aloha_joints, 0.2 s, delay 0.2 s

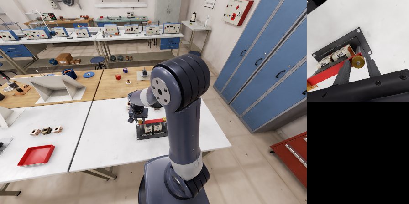R joints -28 27 103 0 50 -140, 391 179 154, 0 0 -100, 20 98 0, 37. Torso joints 576. Base. Head -8 48. Camera 19 143 750, 66 -9 -74, -14 -99 0
[-0.496, 0.476, 1.802, -0.002, 0.867, -2.444, 0.34, 0.576, 0.000, 0.000, 0.000, -0.140, 0.836]

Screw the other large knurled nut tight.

[-0.499, 0.475, 1.801, -0.002, 0.868, -2.439, 0.00, 0.576, 0.000, 0.000, 0.000, -0.139, 0.836]
